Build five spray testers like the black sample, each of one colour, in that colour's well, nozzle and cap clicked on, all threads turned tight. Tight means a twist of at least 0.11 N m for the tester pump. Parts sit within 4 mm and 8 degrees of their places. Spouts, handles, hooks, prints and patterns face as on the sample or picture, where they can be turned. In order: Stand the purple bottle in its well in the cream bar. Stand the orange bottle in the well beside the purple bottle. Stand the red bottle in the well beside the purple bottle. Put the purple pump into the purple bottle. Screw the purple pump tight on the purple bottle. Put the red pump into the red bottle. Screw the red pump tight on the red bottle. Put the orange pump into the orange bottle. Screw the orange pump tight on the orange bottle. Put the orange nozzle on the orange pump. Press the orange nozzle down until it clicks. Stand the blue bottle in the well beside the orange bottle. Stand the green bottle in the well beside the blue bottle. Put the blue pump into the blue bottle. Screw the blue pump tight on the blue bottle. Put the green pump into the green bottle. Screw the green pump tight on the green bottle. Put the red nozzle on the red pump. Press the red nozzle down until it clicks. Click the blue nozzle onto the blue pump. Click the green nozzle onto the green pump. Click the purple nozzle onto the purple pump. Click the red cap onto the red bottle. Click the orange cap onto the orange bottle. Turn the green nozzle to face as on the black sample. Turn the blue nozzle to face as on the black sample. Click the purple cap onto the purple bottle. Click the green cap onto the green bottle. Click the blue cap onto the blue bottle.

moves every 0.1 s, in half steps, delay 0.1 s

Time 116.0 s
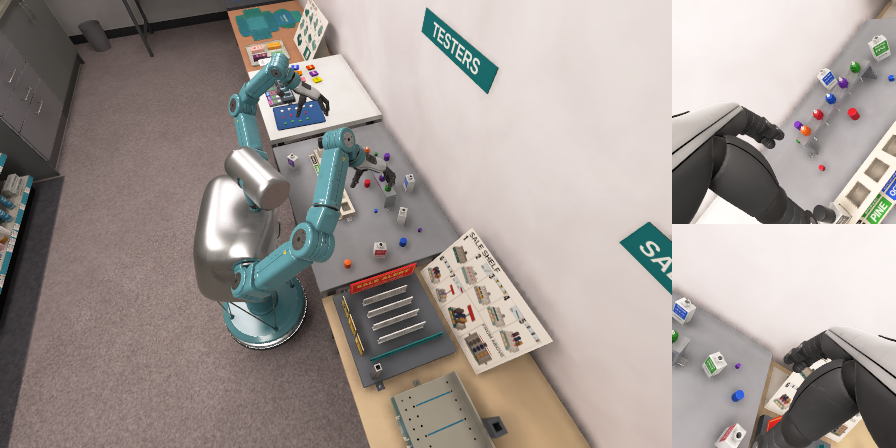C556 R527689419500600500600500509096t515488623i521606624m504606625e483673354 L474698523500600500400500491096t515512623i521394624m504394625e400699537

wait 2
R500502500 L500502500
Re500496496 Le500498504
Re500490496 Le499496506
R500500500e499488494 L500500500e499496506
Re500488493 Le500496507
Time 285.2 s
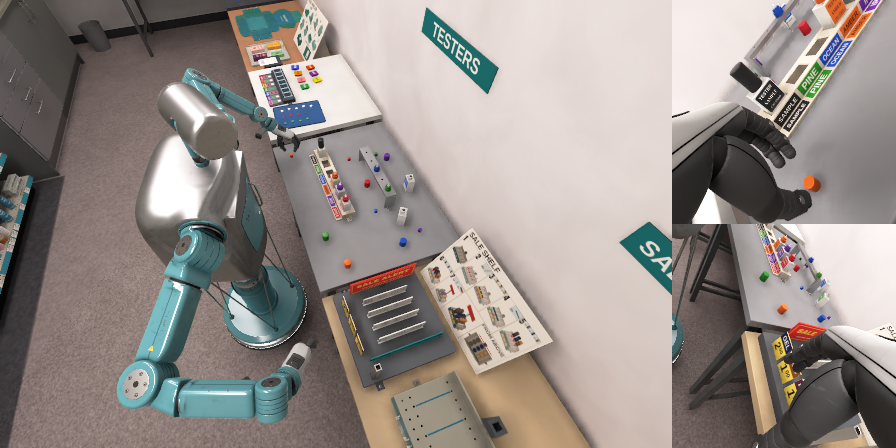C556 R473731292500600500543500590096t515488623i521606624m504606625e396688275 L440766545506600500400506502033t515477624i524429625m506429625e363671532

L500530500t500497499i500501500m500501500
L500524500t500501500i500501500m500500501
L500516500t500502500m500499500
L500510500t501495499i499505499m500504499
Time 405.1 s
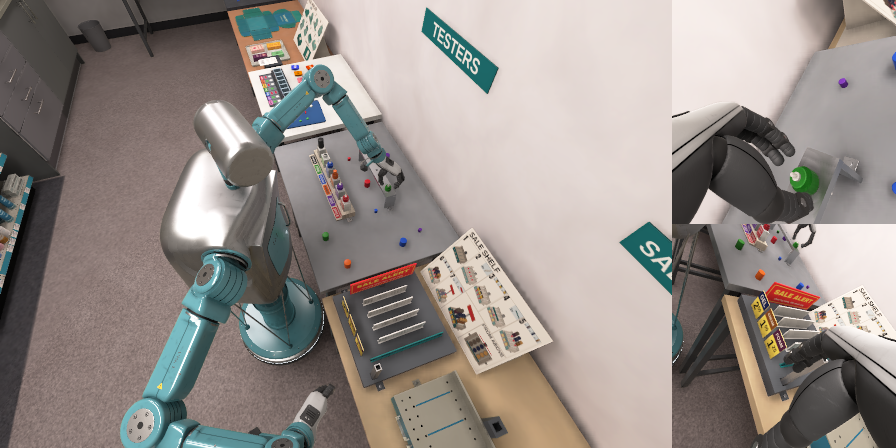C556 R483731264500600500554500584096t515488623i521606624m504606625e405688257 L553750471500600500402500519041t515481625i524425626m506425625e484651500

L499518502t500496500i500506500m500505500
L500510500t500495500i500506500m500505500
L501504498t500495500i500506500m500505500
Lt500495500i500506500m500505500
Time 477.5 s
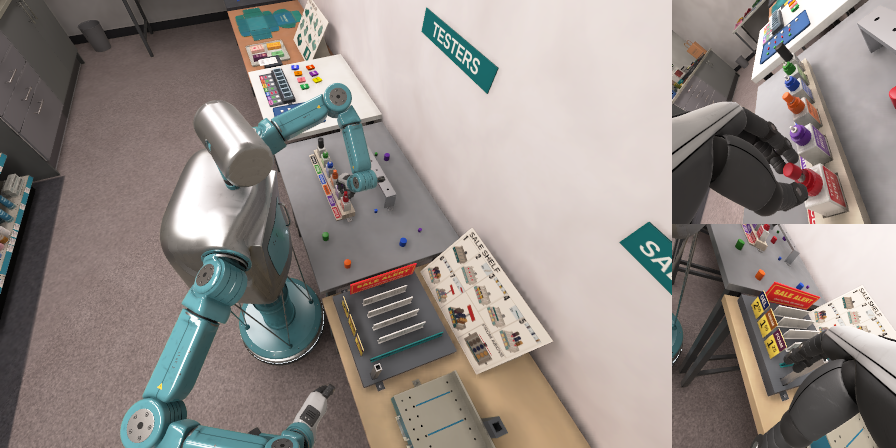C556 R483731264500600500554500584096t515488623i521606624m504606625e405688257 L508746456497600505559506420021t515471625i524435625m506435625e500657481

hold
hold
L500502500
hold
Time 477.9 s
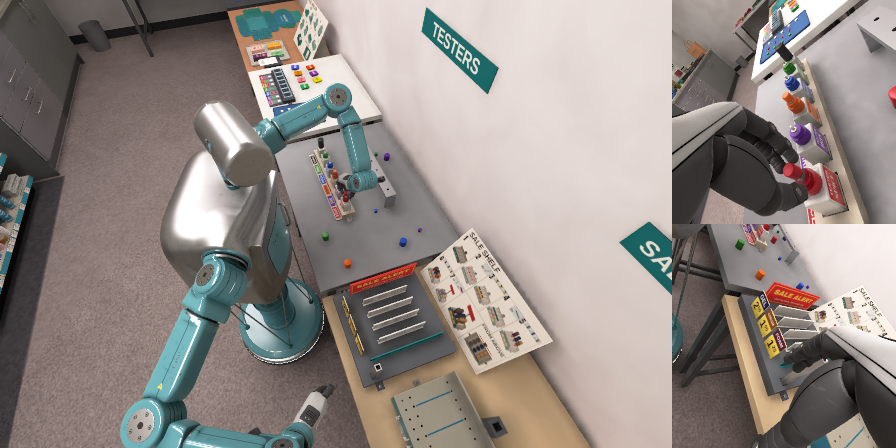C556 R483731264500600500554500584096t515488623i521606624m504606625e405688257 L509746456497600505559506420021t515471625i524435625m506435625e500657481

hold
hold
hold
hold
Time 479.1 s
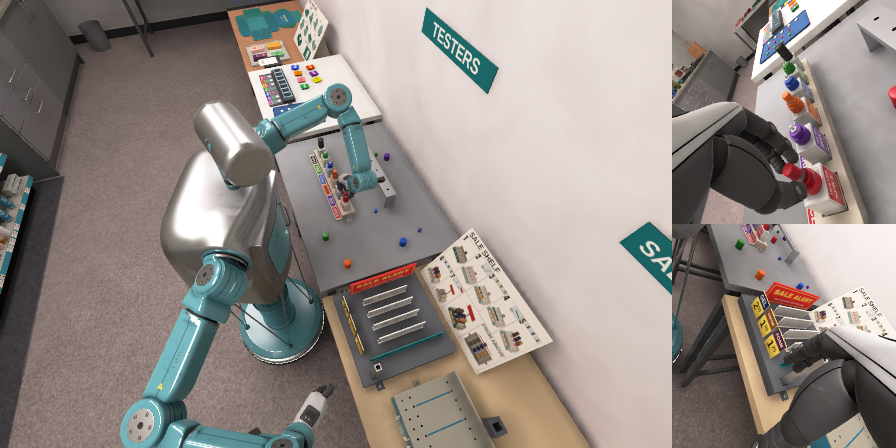C556 R483731264500600500554500584096t515488623i521606624m504606625e405688257 L509746456497600505559506420019t515469625i524435625m506435625e500657481

Lt500497500
hold
Lt500497500
Lt500497500
Lt501497499
Lt501496499
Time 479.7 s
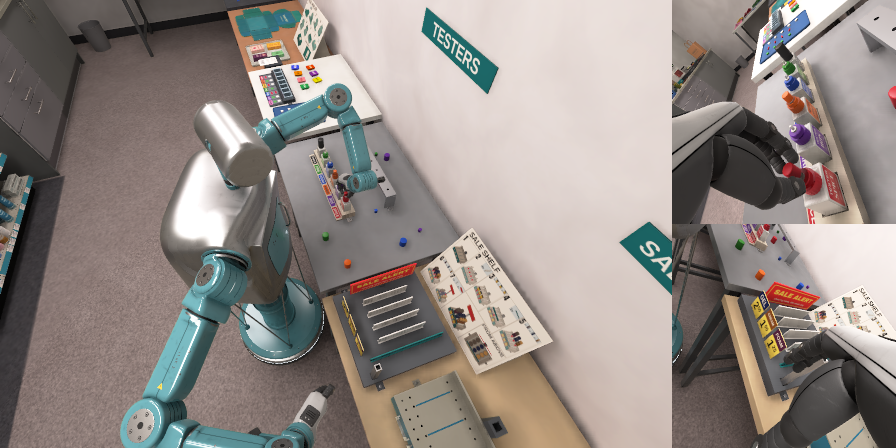C556 R483731264500600500554500584096t515488623i521606624m504606625e405688257 L509746456497600505559506420015t515465625i524435625m506435625e500657481

Lt500502500
Lt500502500
hold
Lt500502500
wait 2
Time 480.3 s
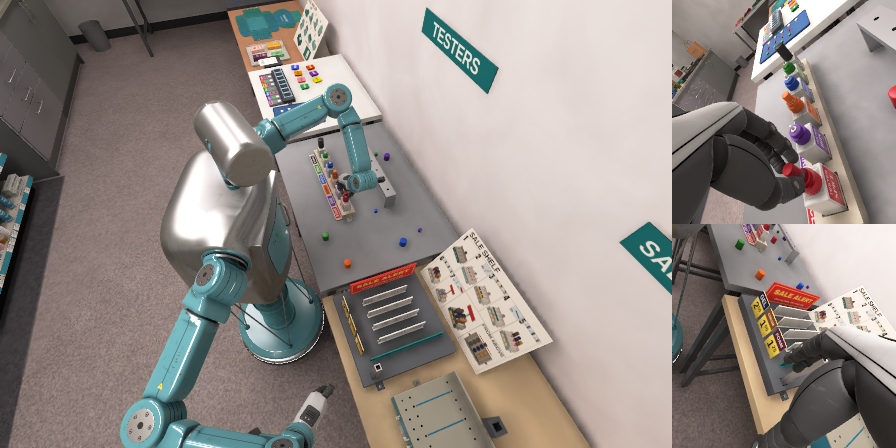C556 R483731264500600500554500584096t515488623i521606624m504606625e405688257 L509746456497600505559506420015t515465624i524435625m506435625e500657481

hold
hold
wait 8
L499502502
hold
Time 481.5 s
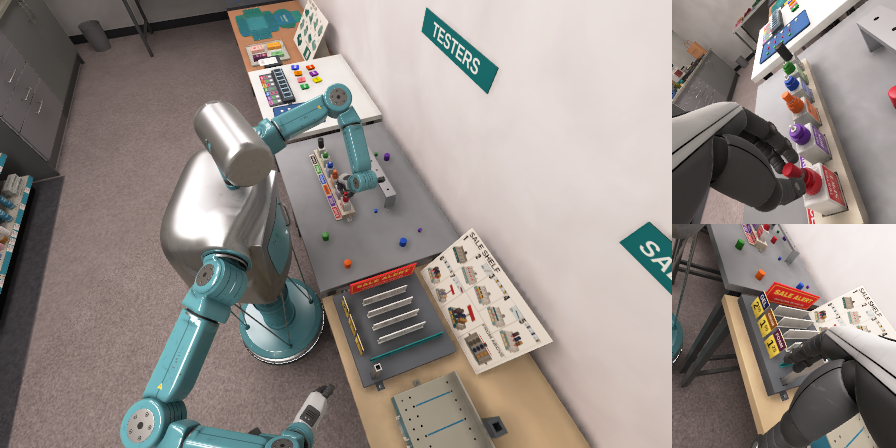C556 R483731264500600500554500584096t515488623i521606624m504606625e405688257 L509746456497600505559506420016t515466624i524435625m506435625e500657481

hold
hold
hold
hold
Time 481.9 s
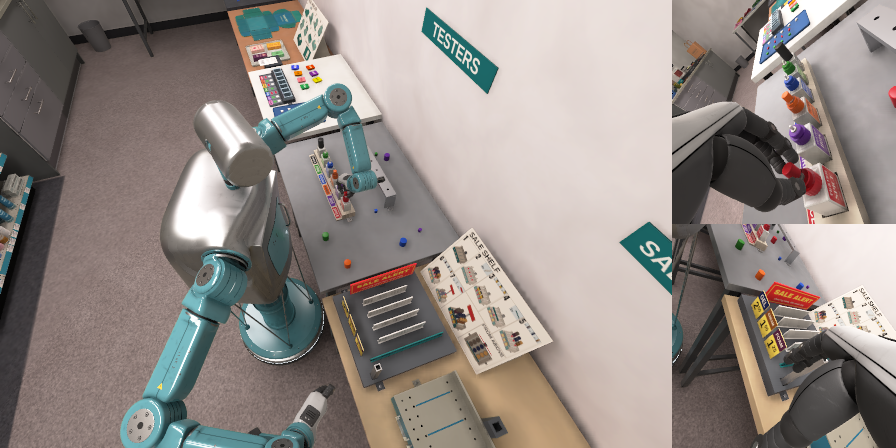C556 R483731264500600500554500584096t515488623i521606624m504606625e405688257 L508746456497600505559506420016t515466624i524435625m506435625e500657481

Ri501500500
Ri502500500m501500500
Rm502500500
Ri502500500m502500500
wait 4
Rm498500500
hold
hold
hold
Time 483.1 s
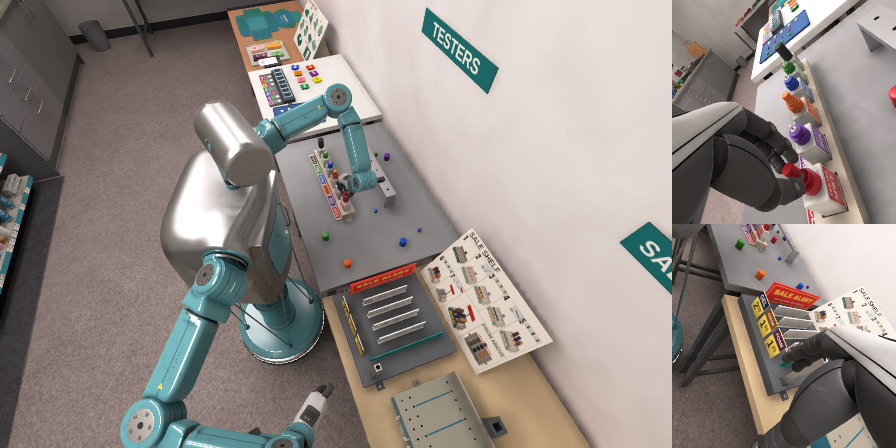C556 R483731264500600500554500584096t515488623i524605624m504606625e405688257 L508746456497600505559506420016t515466624i524435625m506435625e500657481

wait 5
Lm499499500
hold
hold
hold
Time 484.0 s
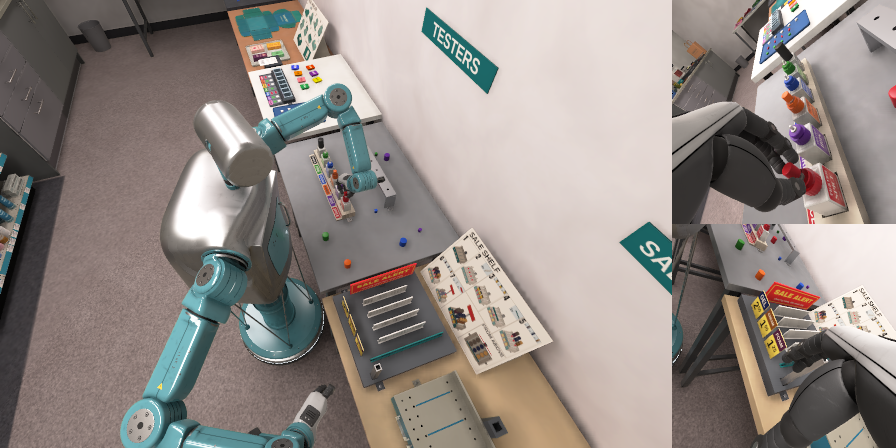C556 R483731264500600500554500584096t515488623i524605624m504606625e405688257 L508746456497600505559506420016t515466624i524435625m505434625e500657481

Lm499500500
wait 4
L497498501
L496498502
L498500503
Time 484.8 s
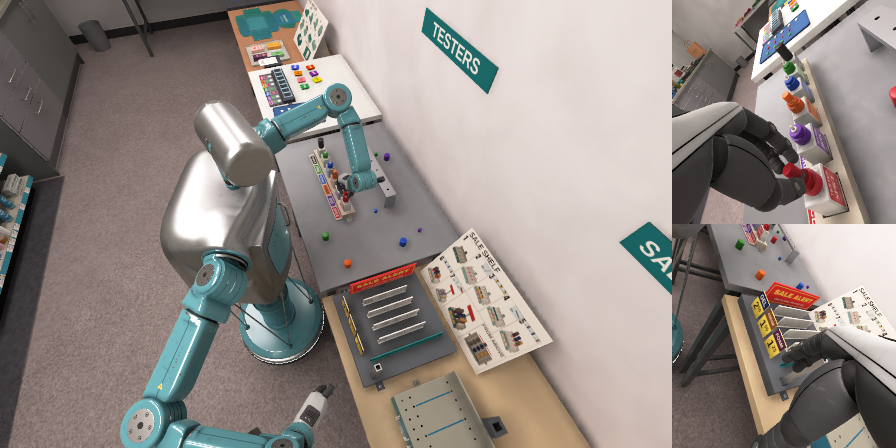C556 R483731264500600500554500584096t515488623i524605624m504606625e405688257 L508746456497600505559506420016t515466624i524435625m504434625e500657481

hold
hold
hold
L501498498
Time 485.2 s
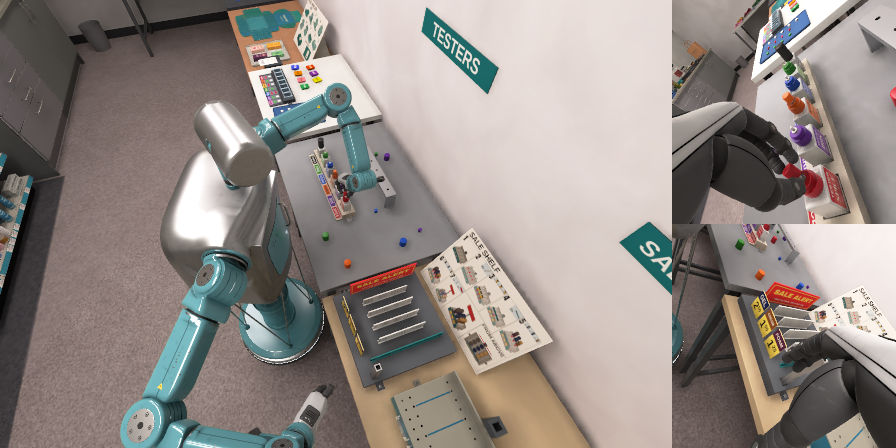C556 R483731264500600500554500584096t515488623i524605624m504606625e405688257 L508746457497600505559506420016t515466624i524435625m504434625e500657482

hold
L501498498
L503498499
L504498498
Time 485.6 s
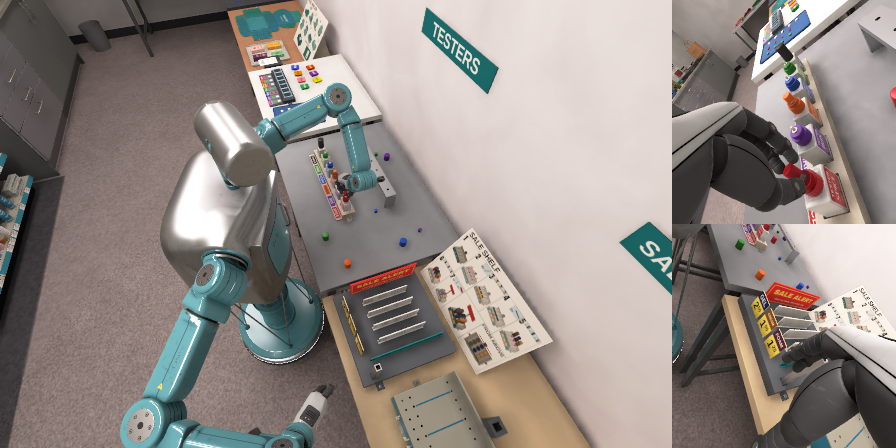C556 R483731264500600500554500584096t515488623i524605624m504606625e405688257 L508746456497600505559506420016t515466624i524435625m504434625e500656482

hold
L501500498
hold
hold
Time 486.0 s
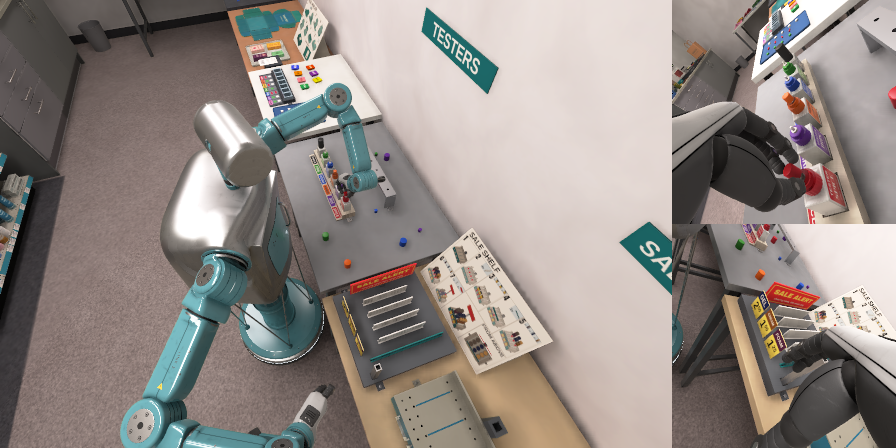C556 R483731264500600500554500584096t515488623i524605624m504606625e405688257 L509745456497600505559506420016t515466624i524435625m504434625e500656481

hold
hold
L501498498
hold
L503498499
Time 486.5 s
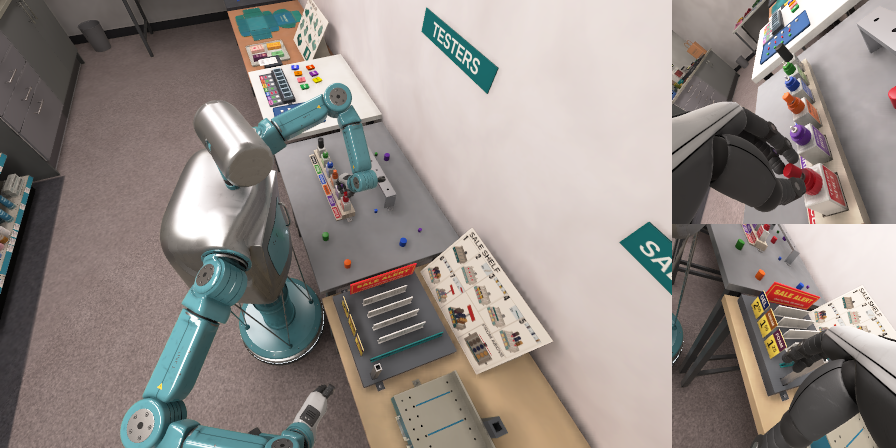C556 R483731264500600500554500584096t515488623i524605624m504606625e405688257 L509745456497600505559506420016t515466624i524435625m504434625e500656481

hold
hold
hold
L497500501
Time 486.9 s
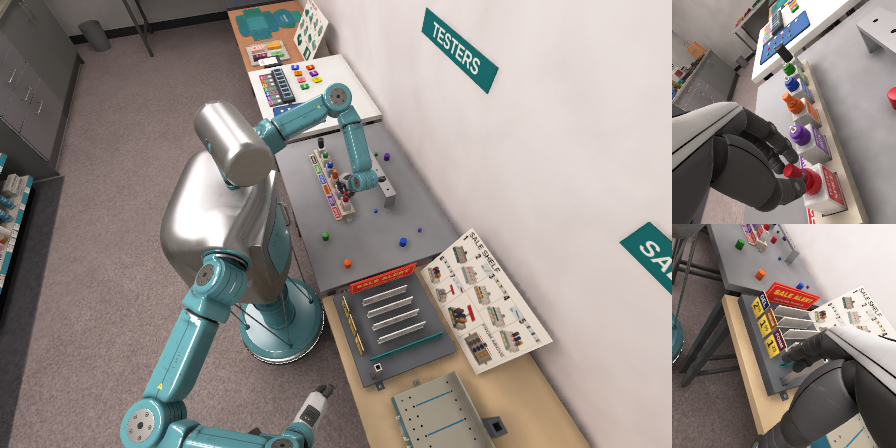C556 R483731264500600500554500584096t515488623i524605624m504606625e405688257 L509745456497600505559506420016t515466624i524435625m504434625e500656481

hold
hold
hold
hold
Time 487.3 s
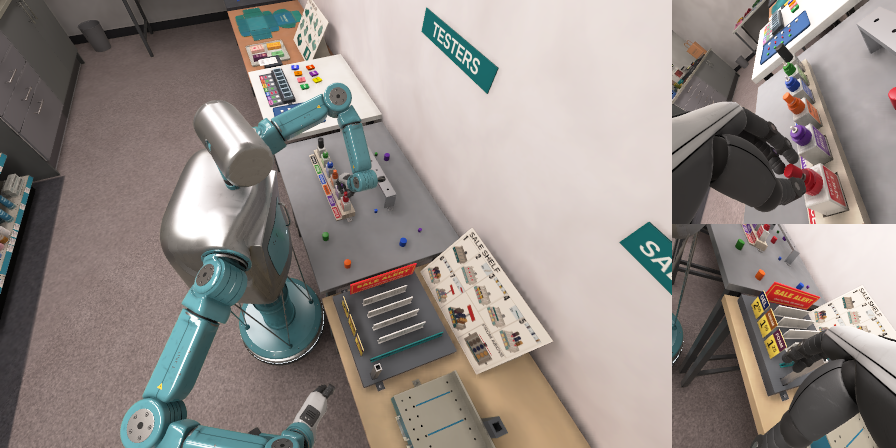C556 R483731264500600500554500584096t515488623i524605624m504606625e405688257 L509745456497600505559506420016t515466624i524435625m504434625e500656481

hold
hold
hold
L502500501
hold
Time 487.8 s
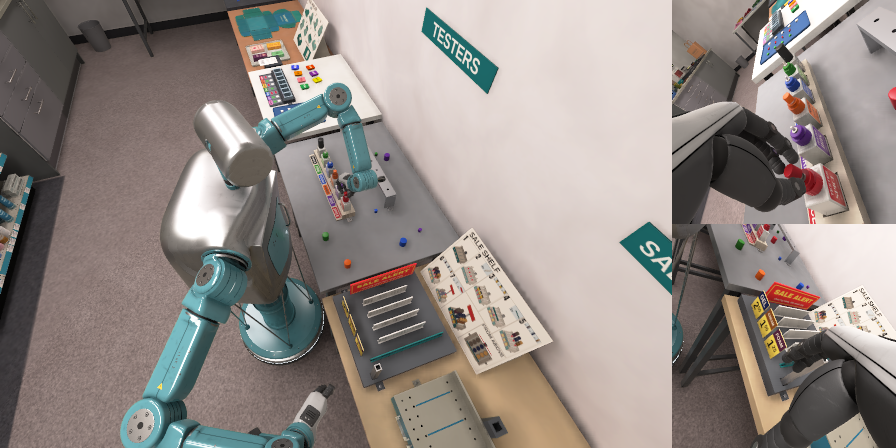C556 R483731264500600500554500584096t515488623i524605624m504606625e405688257 L509745456497600505559506420016t515466624i524435625m504434625e500656481

L503500499
hold
hold
hold
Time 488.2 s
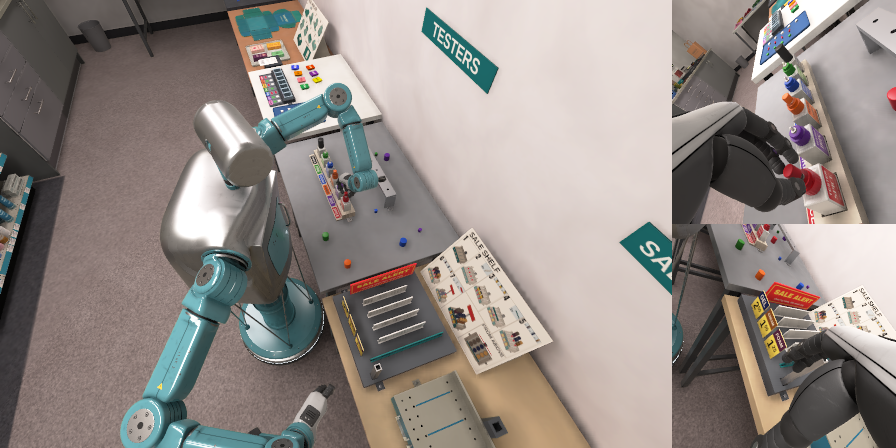C556 R483731264500600500554500584096t515488623i524605624m504606625e405688257 L509745456497600505559506420016t515466624i524435625m504434625e500656481

hold
L499500502
L497500501
L497500501
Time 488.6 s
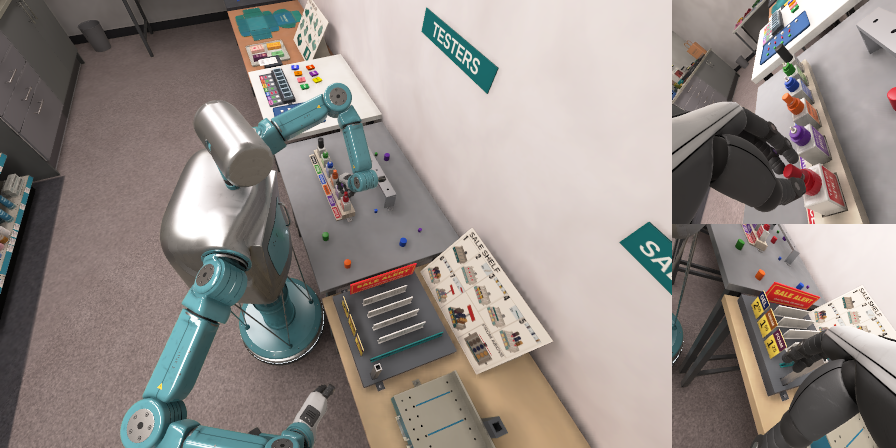C556 R483731264500600500554500584096t515488623i524605624m504606625e405688257 L509745456496600505559506420016t515466624i524435625m504434625e500656481

L497500501e500504507
hold
hold
hold
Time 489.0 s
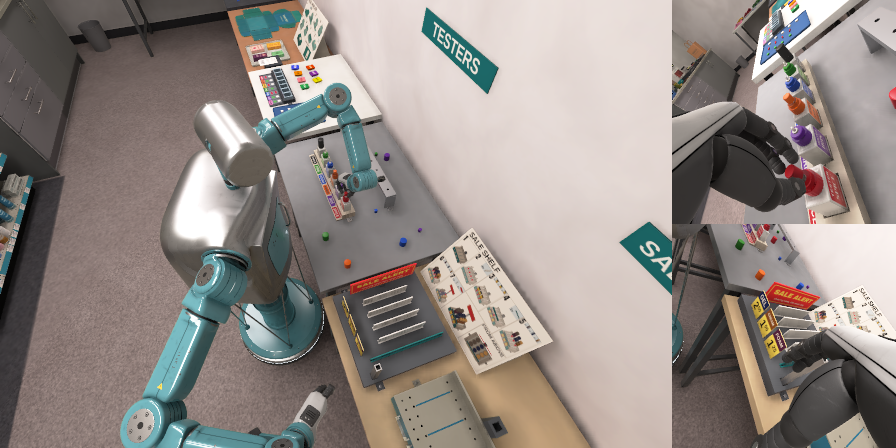C556 R483731264500600500554500584096t515488623i524605624m504606625e405688257 L509745456497600505559506420016t515466624i524435625m504434625e500657482

L500498500
L500494500
L499488502
L499484502
L500476500
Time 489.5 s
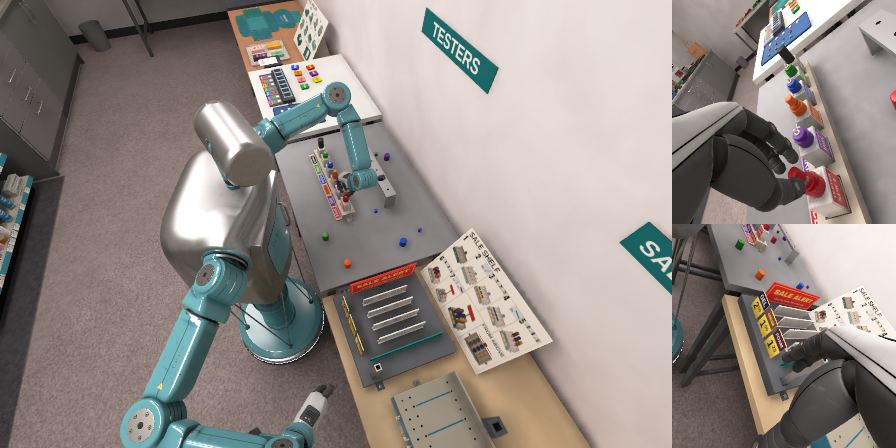C556 R483731264500600500554500584096t515488623i524605624m504606625e405688257 L508743456497600505559506420016t515466624i524435625m504434625e499656482

L500468500
L500456500
L500446500
L498438499e482468510
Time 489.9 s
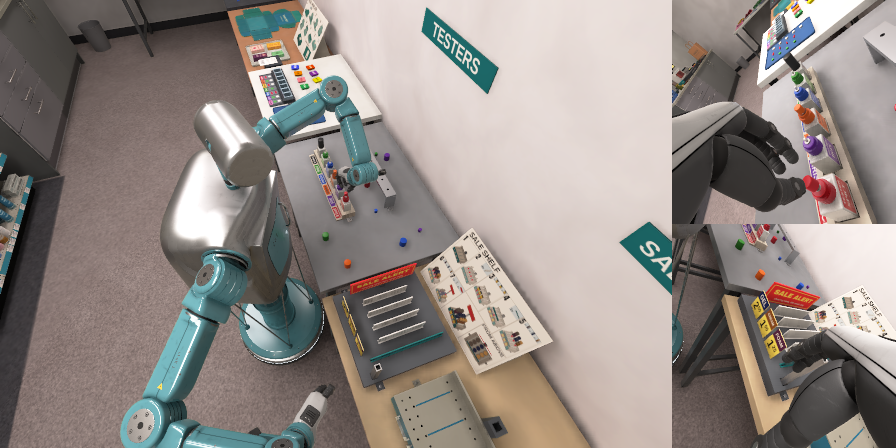C556 R483731264500600500554500584096t515488623i524605624m504606625e405688257 L509735456497600505559506420016t515466624i524435625m504434625e497652483

L500434500e480470513
L500440500e482474510
L500450500
L500466500
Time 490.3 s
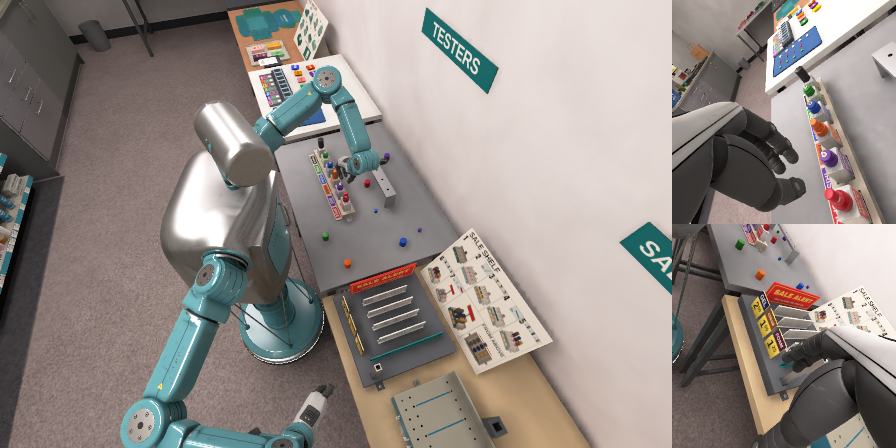C556 R483731264500600500554500584096t515488623i524605624m504606625e405688257 L508722456497600505559506420016t515466624i524435625m504434625e493645486

L500478500
L500490500
L500496500
hold
